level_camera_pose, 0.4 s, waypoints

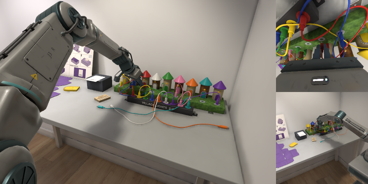R 24 303 852, 48 77 43, -67 0 75, 10. Base. Camera 1228, 1 38 92, 100 -3 0
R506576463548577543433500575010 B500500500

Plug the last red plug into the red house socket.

R506581463548577543433500574000
